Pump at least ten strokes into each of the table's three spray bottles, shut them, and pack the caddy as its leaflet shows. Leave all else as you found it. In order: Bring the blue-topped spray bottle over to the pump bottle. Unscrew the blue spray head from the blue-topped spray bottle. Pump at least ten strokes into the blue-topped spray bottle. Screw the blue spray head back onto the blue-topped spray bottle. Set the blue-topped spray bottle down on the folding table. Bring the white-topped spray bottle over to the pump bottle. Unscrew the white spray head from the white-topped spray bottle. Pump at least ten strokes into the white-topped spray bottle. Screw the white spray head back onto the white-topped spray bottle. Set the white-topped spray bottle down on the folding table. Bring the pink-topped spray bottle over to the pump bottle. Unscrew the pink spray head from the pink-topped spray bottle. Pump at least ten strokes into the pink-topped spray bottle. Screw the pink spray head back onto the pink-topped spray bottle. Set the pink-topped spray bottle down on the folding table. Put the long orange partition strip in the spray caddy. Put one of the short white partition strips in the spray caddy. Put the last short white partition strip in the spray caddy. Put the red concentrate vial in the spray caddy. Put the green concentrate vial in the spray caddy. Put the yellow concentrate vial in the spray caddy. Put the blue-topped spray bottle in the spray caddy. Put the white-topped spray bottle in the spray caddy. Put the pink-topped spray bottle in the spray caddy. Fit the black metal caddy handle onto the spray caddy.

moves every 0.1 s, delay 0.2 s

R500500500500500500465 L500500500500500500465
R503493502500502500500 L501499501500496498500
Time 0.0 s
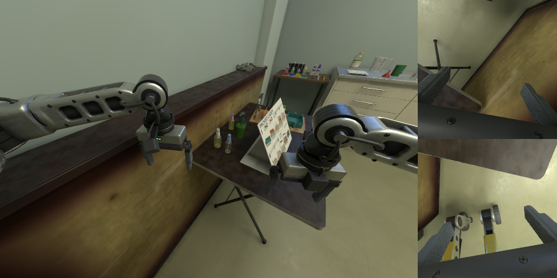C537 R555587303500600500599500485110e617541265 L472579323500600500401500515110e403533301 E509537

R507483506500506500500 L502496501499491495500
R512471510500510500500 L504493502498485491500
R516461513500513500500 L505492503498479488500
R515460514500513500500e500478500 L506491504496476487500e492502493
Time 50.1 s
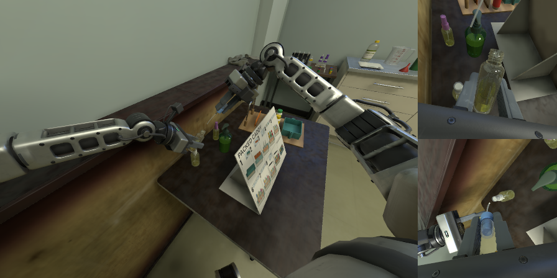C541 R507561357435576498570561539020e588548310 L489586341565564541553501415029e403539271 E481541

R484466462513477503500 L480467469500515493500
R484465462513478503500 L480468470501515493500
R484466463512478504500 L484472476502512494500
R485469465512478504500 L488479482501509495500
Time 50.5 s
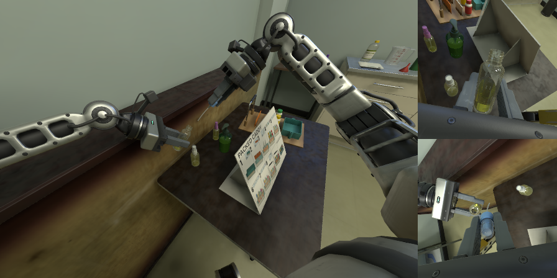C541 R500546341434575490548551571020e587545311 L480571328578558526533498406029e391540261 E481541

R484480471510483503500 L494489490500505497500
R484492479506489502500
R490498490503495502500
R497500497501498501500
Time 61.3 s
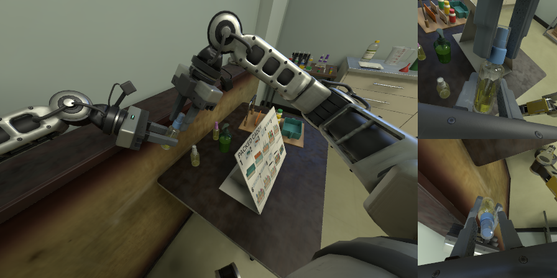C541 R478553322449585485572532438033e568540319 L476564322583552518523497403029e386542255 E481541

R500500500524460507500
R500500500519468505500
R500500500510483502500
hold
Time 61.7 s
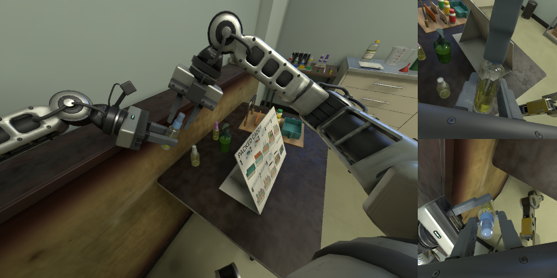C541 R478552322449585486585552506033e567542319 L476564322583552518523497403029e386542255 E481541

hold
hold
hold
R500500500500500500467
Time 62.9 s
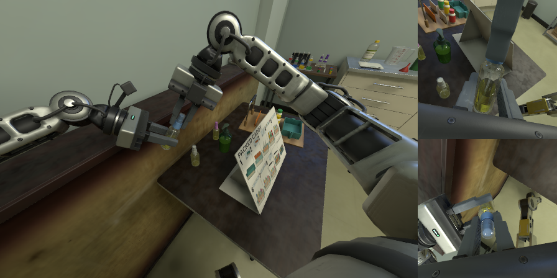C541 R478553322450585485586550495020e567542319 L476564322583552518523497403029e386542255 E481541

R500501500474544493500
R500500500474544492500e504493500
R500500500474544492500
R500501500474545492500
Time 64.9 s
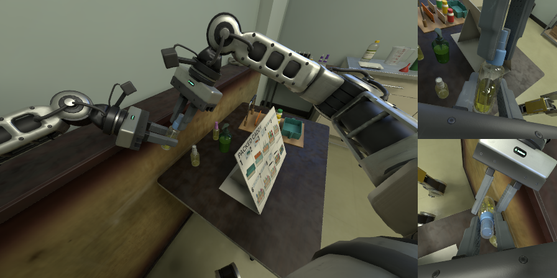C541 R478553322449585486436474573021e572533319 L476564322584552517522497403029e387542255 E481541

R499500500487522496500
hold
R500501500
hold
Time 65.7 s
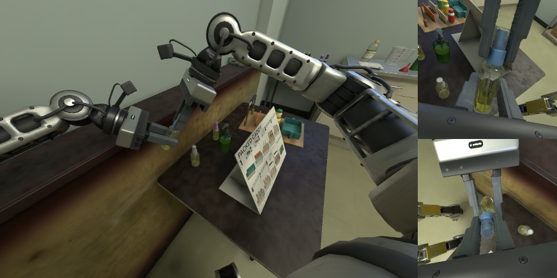C541 R478553322450585486471499596020e572531319 L476564322583552518522497403029e387542255 E481541

L500500500501500500540
L500500500501500500540
L500500500500499500531
hold
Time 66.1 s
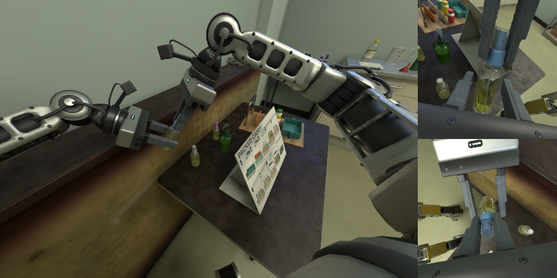C541 R478553322450585486471499596020e572531319 L476564322584552518522497403059e387542255 E481541

hold
hold
hold
hold
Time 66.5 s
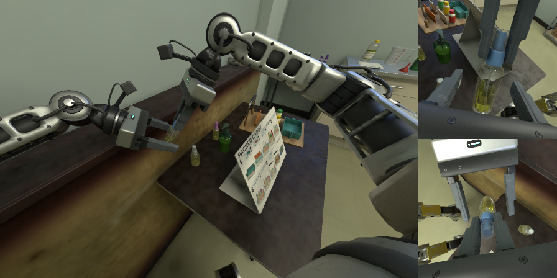C541 R478553322450585485471500596020e572531319 L476564322583552518523497403075e386542255 E481541

hold
hold
hold
hold
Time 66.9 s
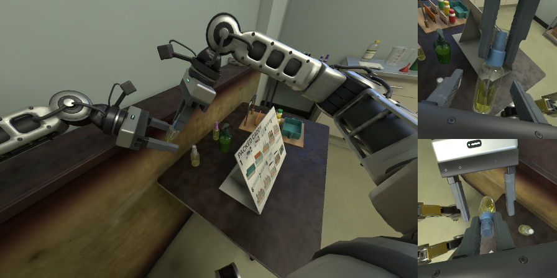C541 R478553322450585486471499596020e572531319 L476564322583552518523497403075e386542255 E481541

L500500499
hold
hold
hold
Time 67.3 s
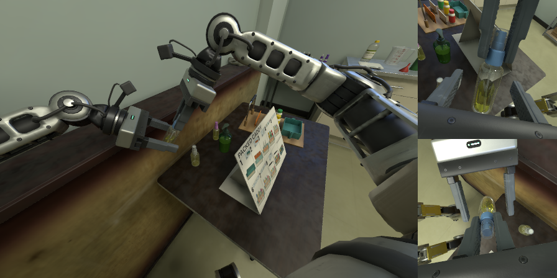C541 R478553322450585486471499596020e572531319 L476564321583552518523497403075e386542254 E481541

hold
hold
hold
hold
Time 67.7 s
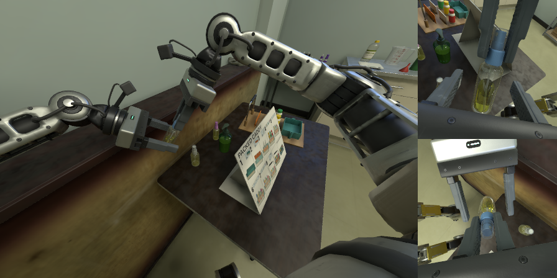C541 R478553322450585486471499596020e572531319 L476564321583552518523497403075e386542254 E481541

hold
hold
hold
hold
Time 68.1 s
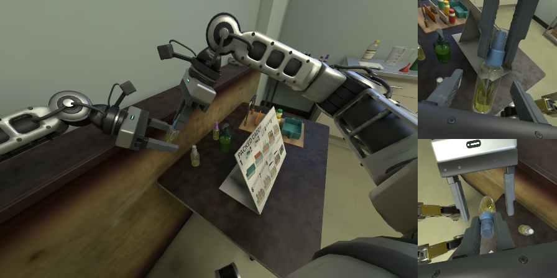C541 R478553322450585486471499596020e572531319 L476564321583552518523497403075e386542254 E481541

hold
hold
R501498500
R506490503501500499500
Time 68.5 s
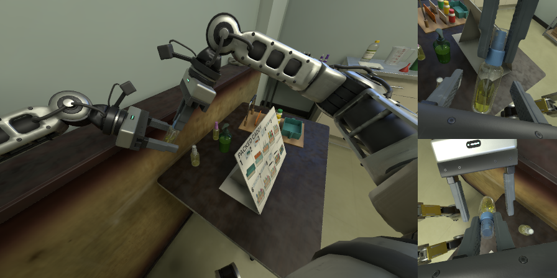C541 R478553322450585486471499596020e572531319 L476564321583552518523497403075e386542254 E481541

R513482509501499498500 L498499500
R523483520502498497500 L491494498
R532488530502498496500 L481489496
R536494535502498496500 L470485493
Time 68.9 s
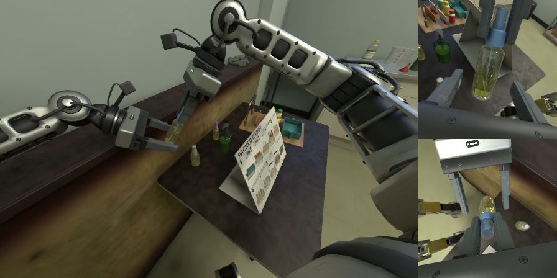C541 R482548325452586486470499595020e573529319 L475563321583552518523497403075e386542254 E481541

R536498537502498496500 L462483490
R536500538503498496500 L458486488
R536501538503498496500 L457491487e486495473
R536501537502498496500 L456493486e487494472
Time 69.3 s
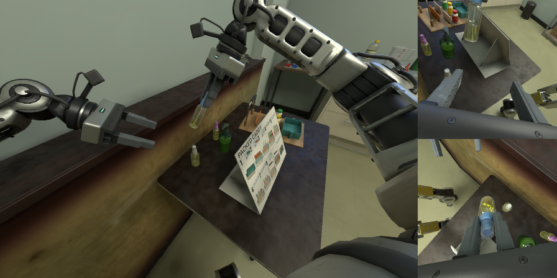C541 R497546341457590487467498594020e578527317 L461556318583552519523498403075e381540247 E481541

R536501537502498496500 L456492486
R537501537503498496500 L456492486
R537501536503498495500 L456493486
R541501530503498495500 L457493485
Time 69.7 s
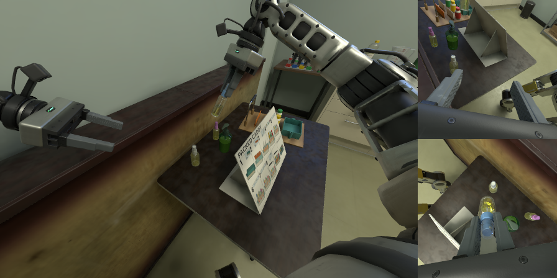C541 R514546357463592489464497593020e579526316 L442553311583552519523498403075e375538235 E481541

R545501521503498495500 L457493486
R548501506503498495500 L457492486
R549500493502497495500 L457492486
R549499484502497496500 L456492486
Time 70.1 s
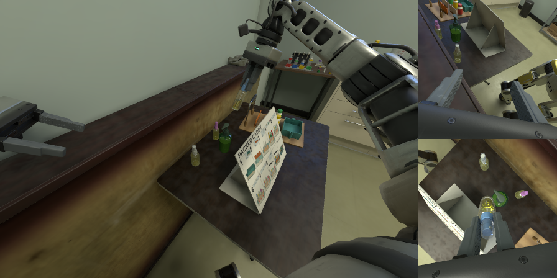C541 R532547369469595491460496592020e580523316 L422550305583552519523497403075e373537225 E481541

R547500479502498496500 L458493486
R547501478501498496500 L465494488e499495494
R486500507499500501500 L500501500500501500500
L500501499
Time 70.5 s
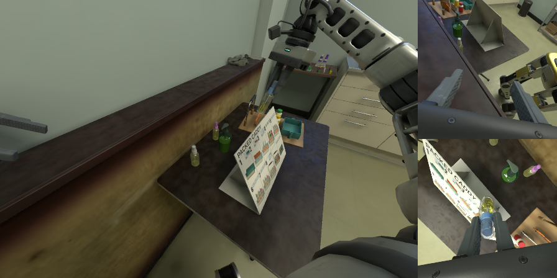C541 R554547362476597494457495590020e594525308 L409547301583552519523498403075e372536221 E481541

hold
hold
hold
R498500501
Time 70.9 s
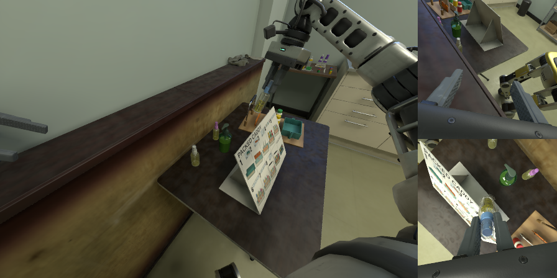C541 R549547364474596493457495590020e591524310 L409547300584552518522498402075e372536221 E481541

hold
hold
hold
hold
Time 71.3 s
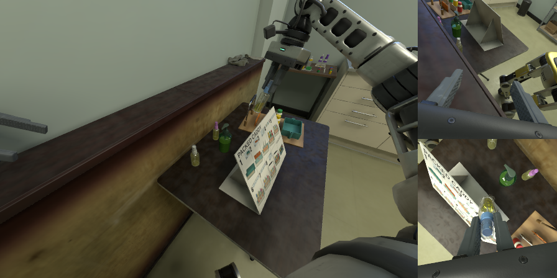C541 R548546364474596493457495590020e591524310 L409547300584552518522498402075e372536221 E481541

hold
hold
hold
hold
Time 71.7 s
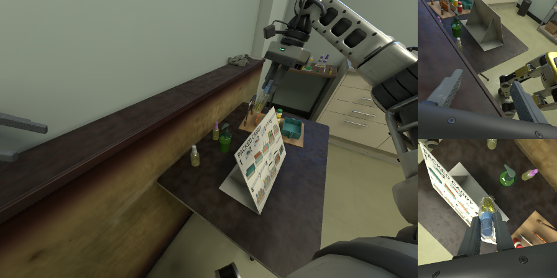C541 R548546364474596493457495590020e591524310 L409547300584552518522498402075e372536221 E481541

hold
hold
hold
hold
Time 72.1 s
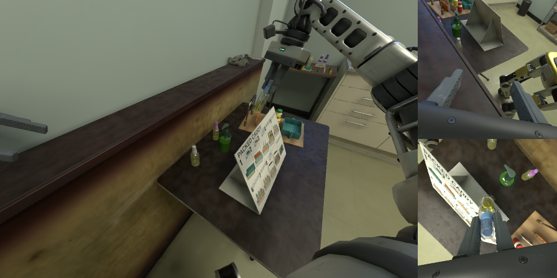C541 R548546364474596493457495590020e591524310 L409547300584552518522498402075e372536221 E481541

hold
hold
hold
hold
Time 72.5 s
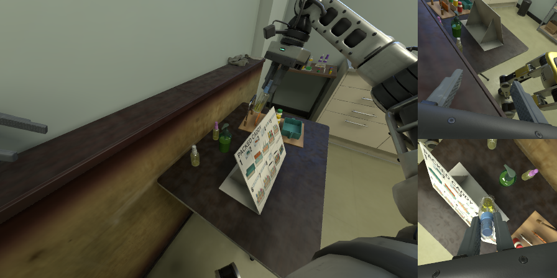C541 R548546364474596493457495590020e591524310 L409547300584552518522498402075e372536221 E481541

hold
hold
hold
hold
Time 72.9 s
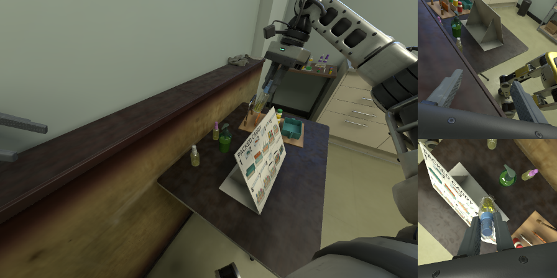C541 R548546364474596493457495590020e591524310 L409547300584552518522498402075e372536221 E481541

hold
hold
hold
hold
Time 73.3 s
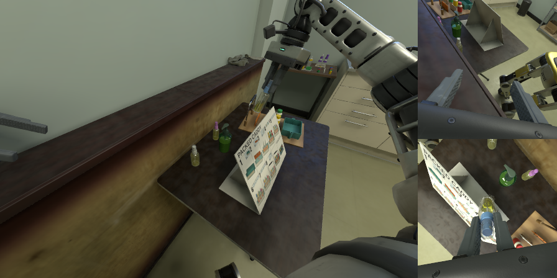C541 R548546364474596493457495590020e591524310 L409547300584552518522498402075e372536221 E481541

hold
hold
hold
hold
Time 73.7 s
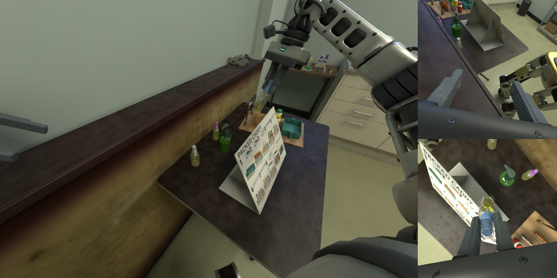C541 R548546364474596493457495590020e591524310 L409547300584552518522498402075e372536221 E481541

hold
hold
hold
hold
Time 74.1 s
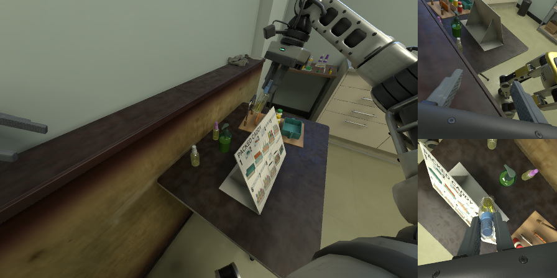C541 R548546364474596493457495590020e591524310 L409547300584552518522498402075e372536221 E481541

hold
hold
hold
hold
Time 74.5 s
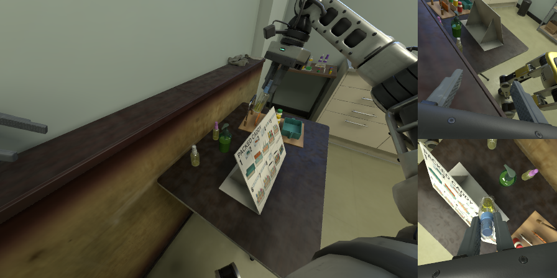C541 R548546364474596493457495590020e591524310 L409547300584552518522498402075e372536221 E481541

hold
hold
hold
hold
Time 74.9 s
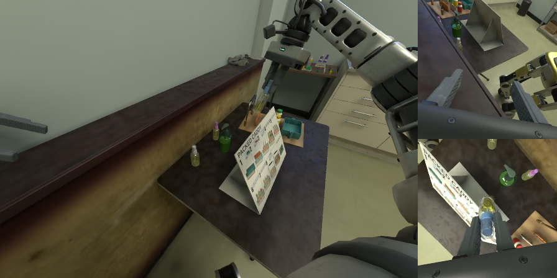C541 R548546364474596493457495590020e591524310 L409547300584552518522498402075e372536221 E481541

hold
hold
hold
hold
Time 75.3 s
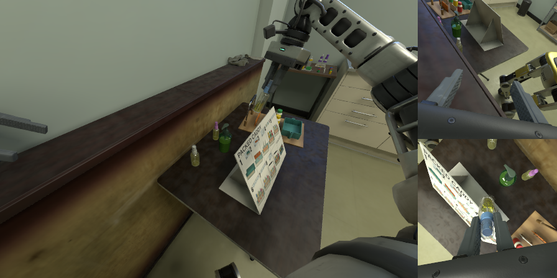C541 R548546364474596493457495590020e591524310 L409547300584552518522498402075e372536221 E481541

hold
hold
hold
hold
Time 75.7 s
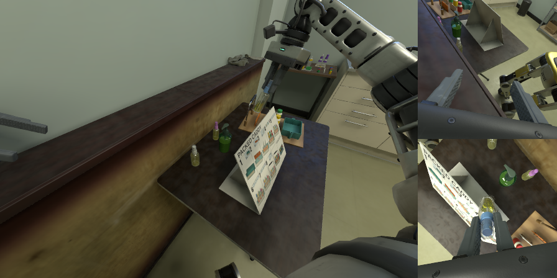C541 R548546364474596493457495590020e591524310 L409547300584552518522498402075e372536221 E481541

hold
R511500501500500499500 L511503506500499500500
R524500501501499498500e512494490 L523505511500498500500
R538501501501499498500 L536505516501498501500
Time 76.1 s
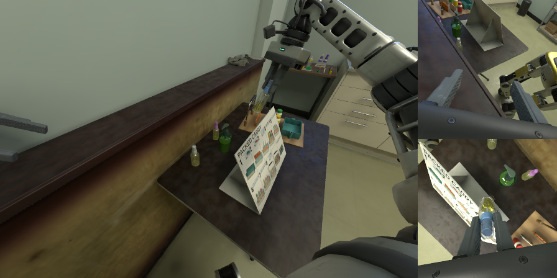C541 R548546364474596493457495590020e591524310 L409547301584552518522498403075e372536221 E481541

R547500500501498497500 L544505518502498501500
R550501501502498496500 L548507520502497500500
R550501501502498496500 L548507521502497500500
R549506500501498496500 L548506521502497500500
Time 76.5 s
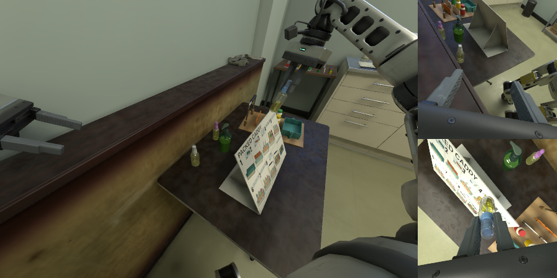C541 R566547365478597494455495589020e597523306 L426550308582552521525500403075e373537225 E481541

R546514500501498496500 L548506521501497500500e508501525
R539526501502498495500 L547507520501497501500e510498528
R530536501502497495500 L545506520502497501500e511499527
R522543501501497496500 L538505517502498500500
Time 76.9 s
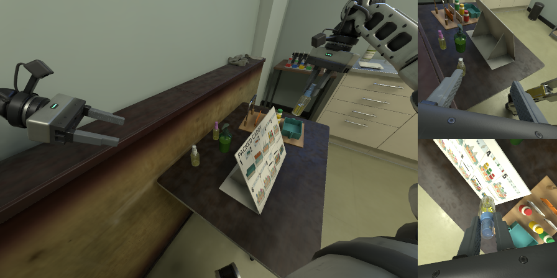C541 R587551365484599496452496587020e602523301 L447553317581552526529501404075e376539236 E481541

R516546501501498496500 L528504513501498500500
R514547500502498496500 L515502507
R515546500502498497500
R515546500501498497500
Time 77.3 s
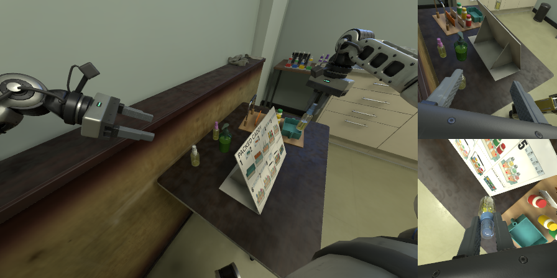C541 R596571365491600497448498585020e607529297 L462555323580552529532503405075e381539246 E481541

R514546500501498496500
R515547500501498496500
R515545500502498497500
R510536501501499498500
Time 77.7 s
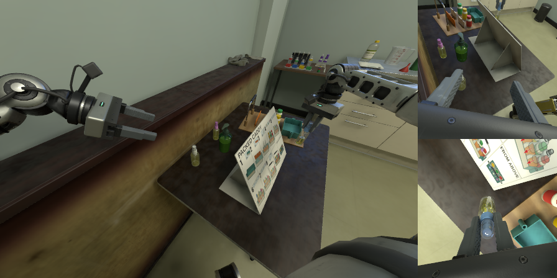C541 R603591365496600498445499584020e609534294 L462555324580552529532503405075e381539247 E481541

R506526500501500498500
R502518500 L500500500
R501514500
R500512500
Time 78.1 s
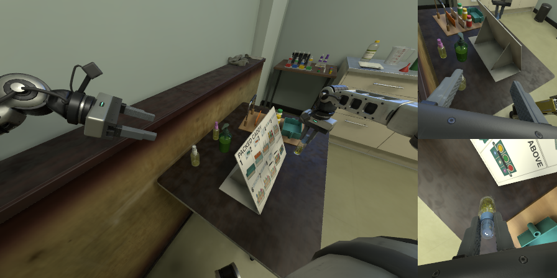C541 R607606365500600500444500583020e608538294 L462555323580552529532503405075e381539247 E481541

R500511500
R500506500
R500502500
hold
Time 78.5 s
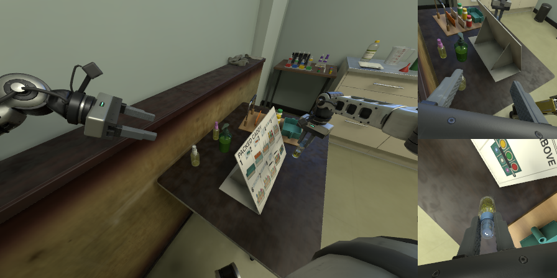C541 R607611365500600500444500583020e608540295 L462555323580552529532503405075e381539247 E481541

hold
hold
R500502500500499500530
hold
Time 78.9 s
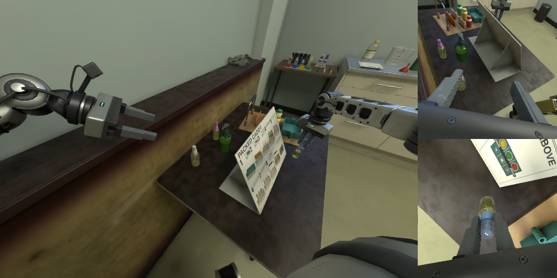C541 R607611366500600500444500583020e608540295 L463555324580552529532503405075e381539247 E481541

hold
hold
hold
hold
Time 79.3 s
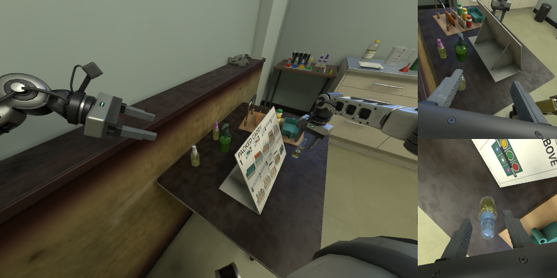C541 R607612365500600500443500583050e607540295 L462555323580552529532503405075e381539247 E481541

hold
hold
hold
hold
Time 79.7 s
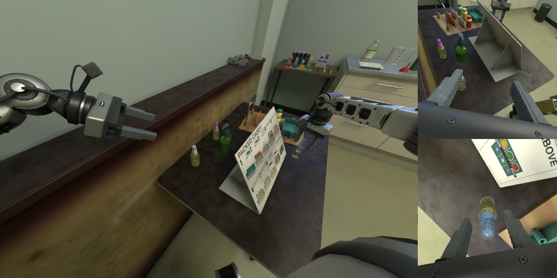C541 R607612365500600500443500582050e607540295 L463555324580552529532503405075e381539247 E481541

hold
hold
hold
hold
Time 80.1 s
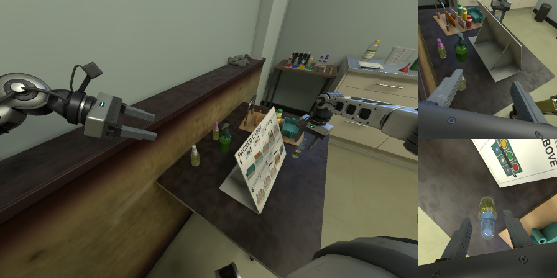C541 R607612365500600500443500582050e607540295 L463555324580552529532503405075e381539247 E481541

hold
hold
hold
hold
